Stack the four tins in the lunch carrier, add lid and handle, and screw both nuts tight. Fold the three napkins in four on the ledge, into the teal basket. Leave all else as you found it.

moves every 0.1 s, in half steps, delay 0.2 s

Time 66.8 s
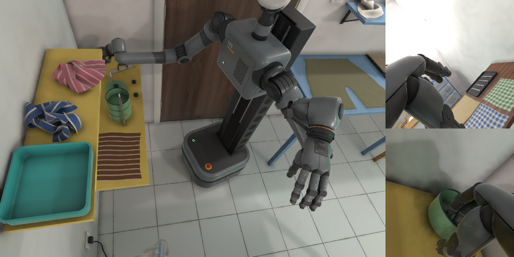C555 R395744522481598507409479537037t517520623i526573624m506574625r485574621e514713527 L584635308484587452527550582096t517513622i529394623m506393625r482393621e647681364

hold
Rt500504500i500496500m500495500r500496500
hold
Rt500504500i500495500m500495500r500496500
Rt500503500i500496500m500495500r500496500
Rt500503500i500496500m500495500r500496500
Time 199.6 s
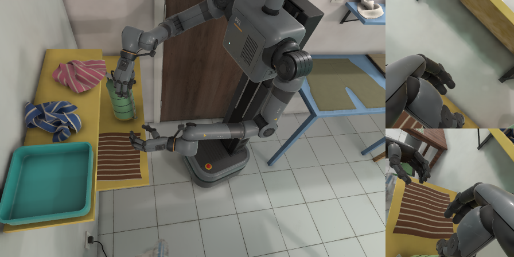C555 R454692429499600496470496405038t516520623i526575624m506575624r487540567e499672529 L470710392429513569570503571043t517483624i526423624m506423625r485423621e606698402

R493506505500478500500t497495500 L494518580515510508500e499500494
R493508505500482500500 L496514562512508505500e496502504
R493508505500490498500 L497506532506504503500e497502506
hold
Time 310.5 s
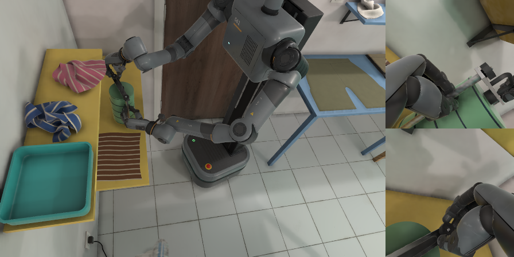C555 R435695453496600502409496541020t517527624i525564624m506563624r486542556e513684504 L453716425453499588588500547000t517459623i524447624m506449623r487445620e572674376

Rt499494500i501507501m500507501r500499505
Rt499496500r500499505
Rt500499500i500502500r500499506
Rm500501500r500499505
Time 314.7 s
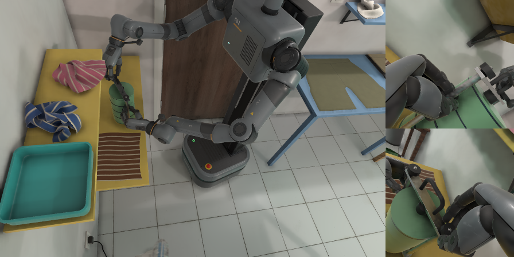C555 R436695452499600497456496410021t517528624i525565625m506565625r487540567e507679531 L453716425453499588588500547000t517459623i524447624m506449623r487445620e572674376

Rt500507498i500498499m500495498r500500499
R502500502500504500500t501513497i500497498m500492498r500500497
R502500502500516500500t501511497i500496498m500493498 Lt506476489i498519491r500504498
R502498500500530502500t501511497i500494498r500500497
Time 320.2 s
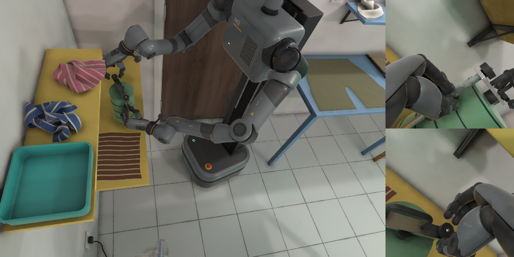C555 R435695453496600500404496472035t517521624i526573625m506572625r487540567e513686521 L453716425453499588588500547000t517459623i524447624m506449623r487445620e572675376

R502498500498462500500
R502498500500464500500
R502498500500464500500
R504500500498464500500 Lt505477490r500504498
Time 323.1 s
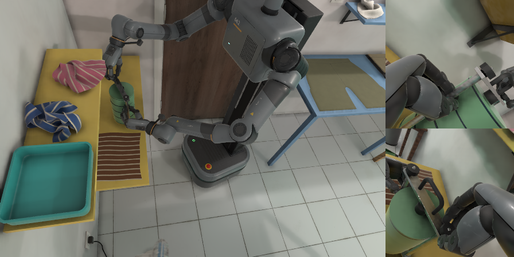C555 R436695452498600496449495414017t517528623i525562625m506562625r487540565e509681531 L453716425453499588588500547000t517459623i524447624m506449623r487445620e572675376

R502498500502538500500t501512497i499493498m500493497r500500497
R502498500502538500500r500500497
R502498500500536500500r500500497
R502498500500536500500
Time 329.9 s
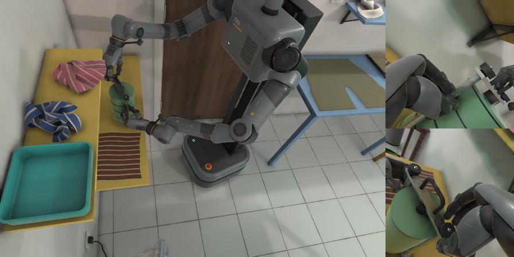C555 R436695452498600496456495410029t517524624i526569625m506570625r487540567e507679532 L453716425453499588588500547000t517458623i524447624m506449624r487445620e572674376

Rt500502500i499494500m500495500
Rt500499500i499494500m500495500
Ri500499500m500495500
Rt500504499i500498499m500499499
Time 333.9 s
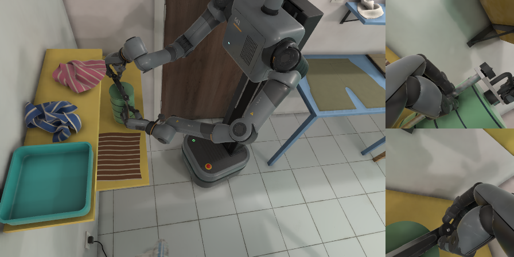C555 R435695453496600502409496541021t515526624i525563625m506563624r486543556e512684505 L453716425453500588588500547000t517458623i524447624m506449624r487445620e571674376

Rt501494499i501508500m500508500r500499505
Rt501496500r500499505
Rt501499500r500499505
Rr500499505
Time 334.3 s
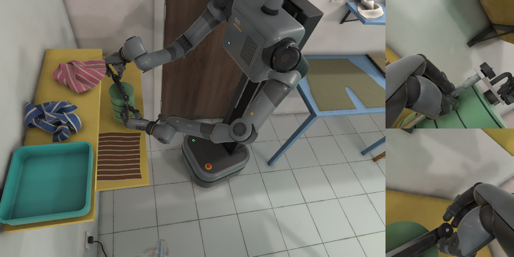C555 R435695453496600502409496541032t515521623i526570625m506570624r487542559e512684505 L453716425453499588588500547000t517458623i524447624m506449624r487445620e571674376

Rt501501500r500499505
hold
R502496500
R502494500500498500500
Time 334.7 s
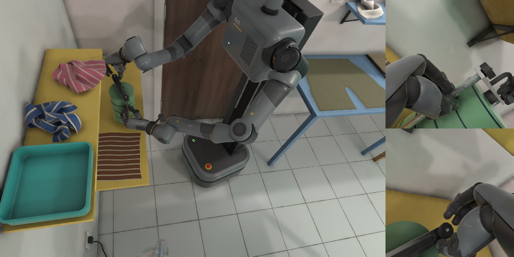C555 R435695453496600502409496541035t516521623i526572625m506572624r487541566e512684505 L453716425453499588588500547000t517458623i524447624m506449624r487445620e571674376

R502496500500484500500
R502500500500470500500
R502500500498464500500
R502498500498462500500
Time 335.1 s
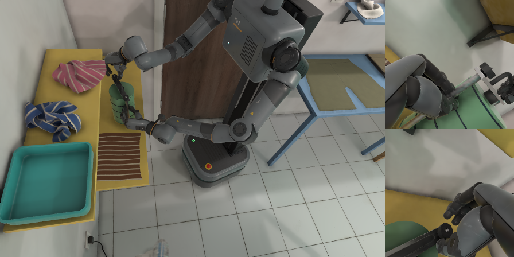C555 R435694453496600502407496537034t517521624i526572625m506572624r487541566e512684506 L453716425453499588588500547000t517458623i524447624m506449624r487445620e571674376

R502498498500462500500
R502500498500462500500
R502498498500462500500
R504498500500464500500 Lt505476489r500504499
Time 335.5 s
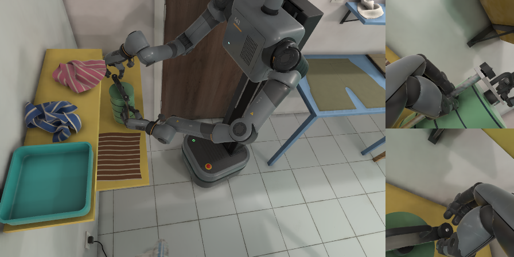C555 R436695453496600501400496506034t517521624i526572625m506572624r487541566e514686515 L453716425453499588588500547000t517458623i524447624m506449624r487445620e571674376

R502498500498464502500
R502498500498464500500
R502498500500462500500e495496532
R502498500500462500500
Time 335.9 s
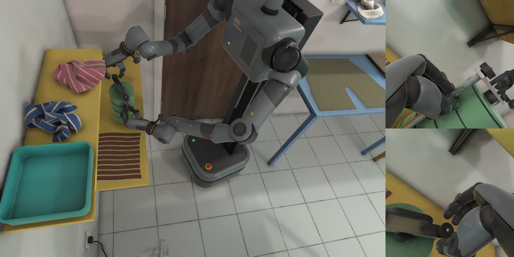C555 R436695453496600499402496479034t517521624i526572625m506572624r487541567e514686520 L453716425453500588588500547000t517458623i524447624m506449624r487445621e572674376

R502500500500464500500
R502498500498464500500
R502498500498462500500
R502498500500462500500 Lr500505498
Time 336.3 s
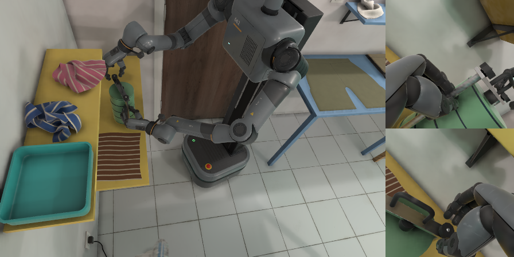C555 R436695452497600498412496453034t517521624i526572625m506572624r487541567e512685526 L453716425453500588588500547000t517458623i524447624m506449624r487445621e572675376

R502500500500464500500
R502500500500464500500
R502500500498464500500
R502500500498464500500
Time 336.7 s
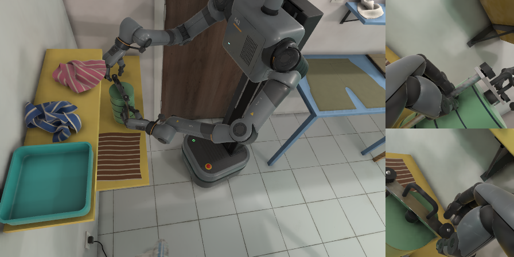C555 R436695452497600497426496433034t517521624i526572625m506572624r487541567e511683529 L453716425453500588588500547000t517458623i524447624m506449624r487445621e572675376

R502500502500464500500
R502500500500466500500
R502498500500478500500
hold
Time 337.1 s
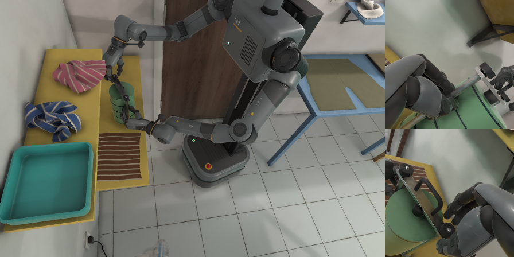C555 R436695453498600496450496414034t517521624i526572625m506572624r487541567e508680532 L453716425453500588588500547000t517458623i524447624m506449624r487445621e572675376

hold
hold
R502500500t500505500i499495500m500495500
hold
R502500500t500505500i499494500m500495500
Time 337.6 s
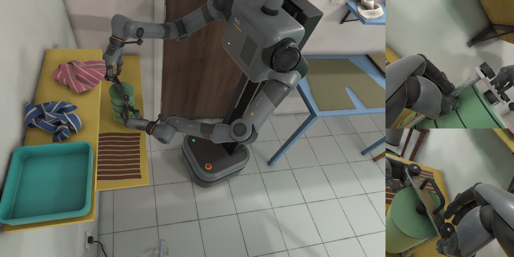C555 R436695453498600496456496411032t517522624i526572625m506571624r487541567e507679532 L453716425453500588588500547000t517458623i524447624m506449624r487445621e572675376

Rt500504500i499494500m500495500
Rt500504500i499494500m500495500
Rt500499500i499494500m500495500
R502500500500498500500i500499500m500498500
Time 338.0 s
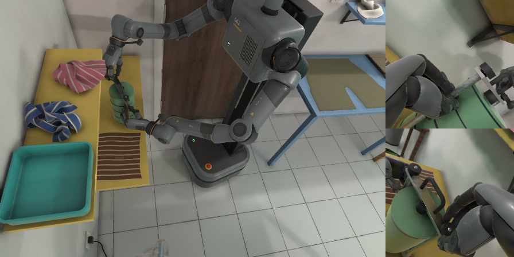C555 R436695453498600496456496411021t517527624i525564625m506564625r487541567e507679532 L453716425453500588588500547000t517458623i524447624m506449624r487445621e572675376

R502500500t501507499i500496499m500498499r500500499
Rt502516496i499493497m500496497r500500497
R502498500500504500500t502520494i499490496m500492496
R502498500500516500500r500500497
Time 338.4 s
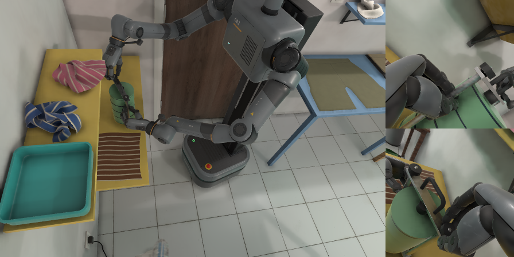C555 R436695453499600496456496410018t517528624i525563625m506563624r487541565e507679532 L453716425453500588588500547000t517458623i524447624m506449624r487445621e572675376

R500498498500530502500i499489497m500491497r500500497
R500498498500536502500
R500496500500538500500i499490497r500500497
R500498502500538500500t502512497i499493498m500494498
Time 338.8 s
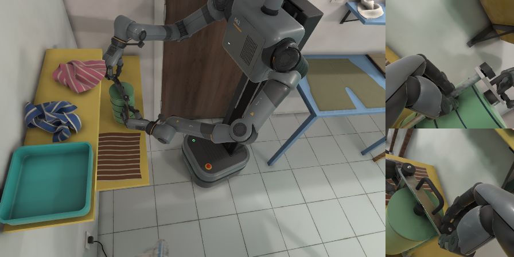C555 R436695452498600496441496420017t516529623i525562625m506562624r487541562e509681532 L453716425453500588588500547000t517458623i524447624m506449624r487445621e572675376

R500498500500536500500r500501497
R500498502500536500500
R500498502500538502500r500501498
R502498502500538502500
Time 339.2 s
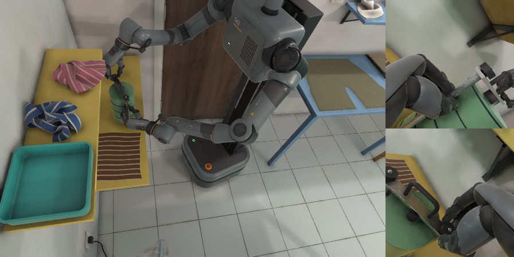C555 R436695452497600497421496439018t517528623i525562625m506562624r487541558e512684529 L453716425453500588588500547000t517458623i524447624m506449624r487445621e572675376

R502498500502538500500t501514497r500501498
R500498502502538500500t501513497r500501499
R500498500500538500500
R500498502500536500500
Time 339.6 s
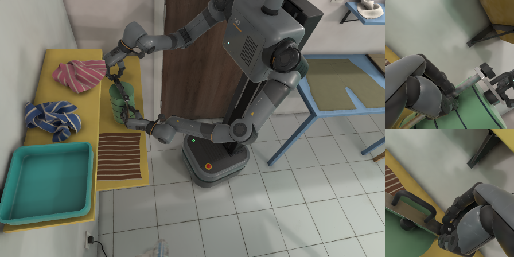C555 R436695452496600498408496461018t517528624i525562625m506562624r486542557e513686525 L453716425453500588588500547000t517458623i524447624m506449624r487445621e572675376

R500498502500536500500
R500496502500536500500t501514496
R500496502502536500500t501516495i499492497m500493497
R502498502502538500500t502517495i499491497
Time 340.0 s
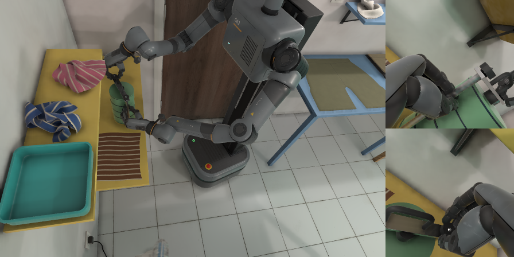C555 R436695452496600499401496490018t517528624i525562625m506562624r486543556e514687518 L453716425453500588588500547000t517458623i524447624m506449624r487445621e572675376

R502496504500538500500t502519495m500492497
R500496504500536500500
R500496502502536500500
R500496502502538500500t502519494
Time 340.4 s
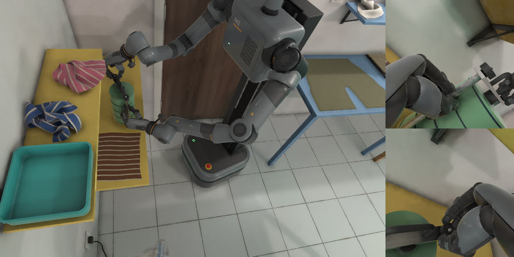C555 R436695453496600500402496518017t516528624i525561625m506562624r486543556e514686511 L453716425453500588588500547000t517458623i524447624m506449624r487445621e572675376

R500496502500536502500
R502496504500522502500
R502496504
hold
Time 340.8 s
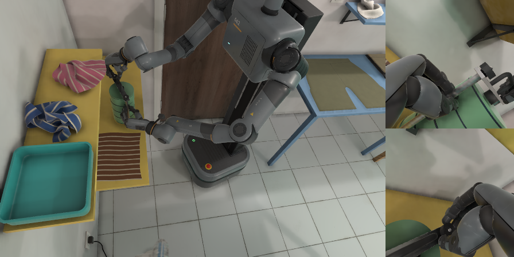C555 R436695453496600502409496541017t515528624i525561625m506562624r486543556e513685505 L453716425453500588588500547000t517458623i524447624m506449624r487445621e572675376

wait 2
Rt504515496i499494498m500494497
Rt501505499i500498499m500498499
Rt500499500i500501500m500501500
Rt500499500i500501500m500501500
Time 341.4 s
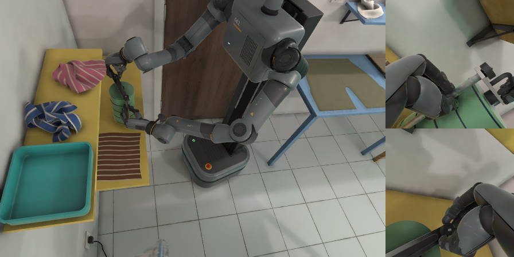C555 R436695453496600502409496541019t515527624i525562625m506562624r486543556e513685505 L453716425453500588588500547000t517458623i524447624m506449624r487445621e572675376

Rt499499500i500502500m500502500
Rt499499500i500502500m500503500
Rt500496499i501507500m500507500r500499502
Rt501494499i501509500m500508500r500499505
Rt502496500r500498506
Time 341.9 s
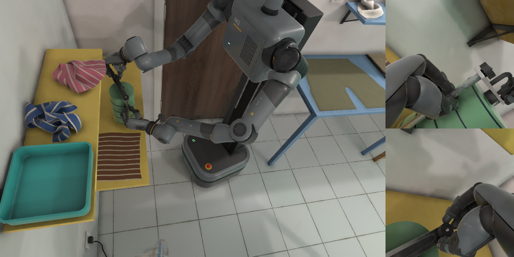C555 R436695453496600502409495541023t515524624i525564625m506564624r486543556e513685505 L453716425453500588588500547000t517458623i524447624m506449624r487445621e572675376

Rt502499500r500498506
Rt501501500i500501500r500499505
hold
Rr500500502
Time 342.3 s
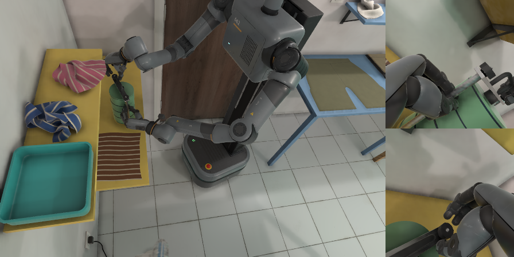C555 R436695453496600502409495541036t516520623i526572625m506572624r487540564e513685505 L453716425453500588588500547000t517458623i524447624m506449624r487445621e572675376

R502496500
R502494500500498500500r500500501 Lm500499502r500506497
R502496498500484500500e496500518
R502500498500470500500
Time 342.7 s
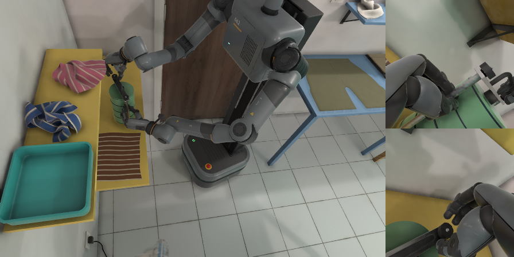C555 R436694453496600502409496540035t517521623i526572625m506572624r487540566e513685505 L453716425453500588588500547000t517458623i524447624m506449624r487445621e572675376

R502500500500464500500
R502500500500464500500
R502498500500462500500
R502498500500462500500
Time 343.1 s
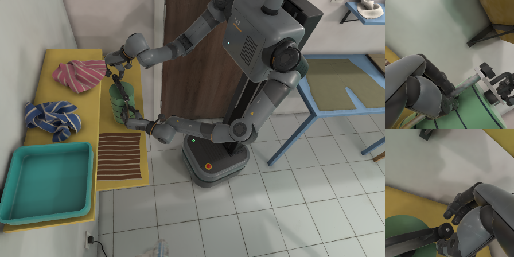C555 R436695453496600501402496517035t517521623i526572625m506572624r487540567e513686512 L453716425453500588588500547000t517458623i524447624m506449624r487445621e572674376

R502498500500462500500
R502500498500464500500
R502498500498464500500
R502498500498464500500
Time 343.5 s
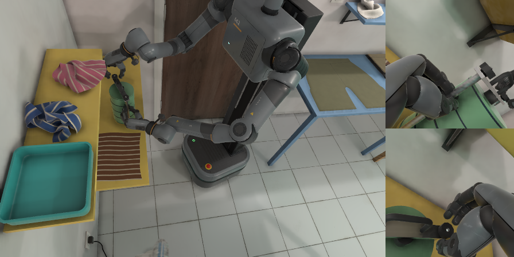C555 R436695453496600500401496489035t517521623i526572625m506572624r487540567e514686518 L453716425453500588588500547000t517458623i524447624m506449624r487445621e572674376

R502498500500464500500
R502498498500464500500
R502500500500464500500
R504500500500462500500
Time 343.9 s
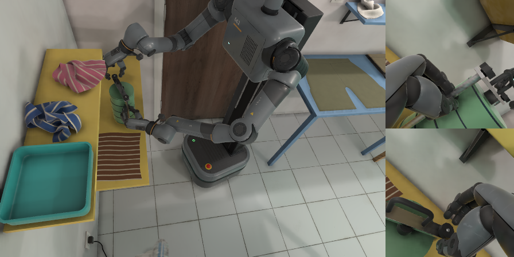C555 R436694453496600499408496462035t517521623i526572625m506572624r487540567e513686524 L453716425453500588588500547000t517458623i524447624m506449624r487445621e572674376

R502498500500462500500e491488529
R502498500498464500500
R502498500498464500500
R502500500500464500500
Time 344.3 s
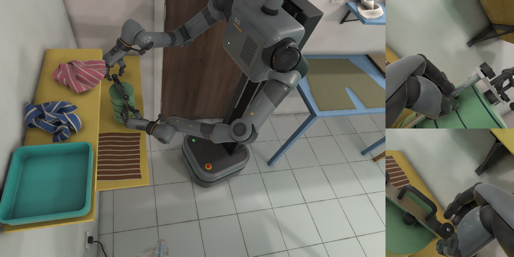C555 R436695453497600497422496438035t517521623i526572625m506572624r487540567e512684529 L453716425453500588588500547000t517458623i524447624m506449624r487445621e572674376

R502500500500462500500
R502500500500462500500
R502500500500464500500
R500500500500466500500
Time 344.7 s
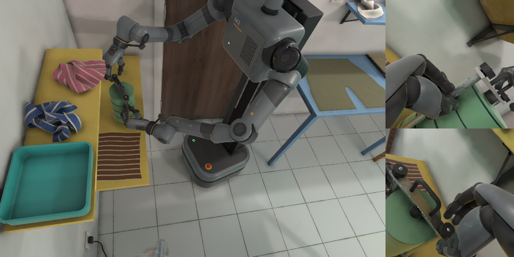C555 R436695453497600496442496418035t517521623i526572625m506572624r487540567e509681532 L453716425453500588588500547000t517458623i524447624m506449624r487445621e572674376

R502498500498478500500
R502498500
hold
hold
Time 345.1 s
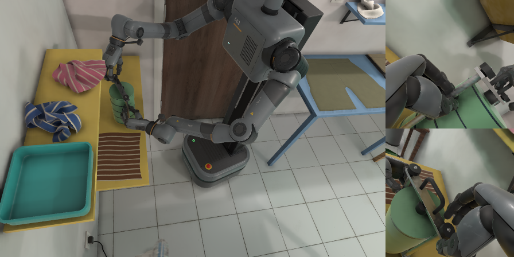C555 R436695453498600495456495410035t517521623i526572625m506572624r487540567e507679533 L453716425453500588588500547000t517458623i524447624m506449624r487445621e572674376

R502500500t500504500i500495500m500495500
R502502500502500500500
Rt500504500i500495500m500495500
Rt500503500i500495500m500495500
Rt500503500i500495500m500495500
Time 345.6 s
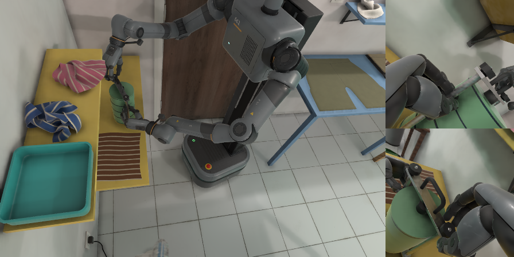C555 R436695453498600496456496410028t517524623i525568625m506568624r487540567e507679533 L453716425453500588588500547000t517458623i524447624m506449624r487445621e572674376

Rt500503500i500495500m500495500
Rt500504500i500495500m500495500
Rt500499500i499495500m500500499
Rt500504499i500498499m500498499
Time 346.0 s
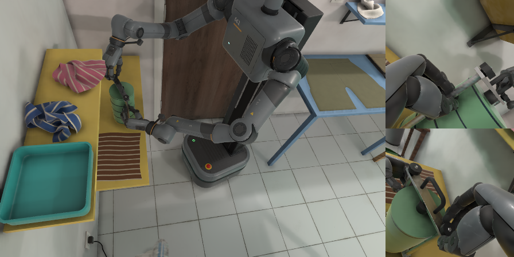C555 R436695453498600496456496410020t517526624i525562625m506563625r487540567e507679533 L453716425453500588588500547000t517458623i524447624m506449624r487445621e572674376

R502498500500504500500t501511497i500495498m500495498r500500497
R502498500500516500500t502518495i499493497m500492497
R502498500500530500500t501512497i500494498m500494498r500500497
R502498500500536500500r500500497
R502498500500538500500r500500497
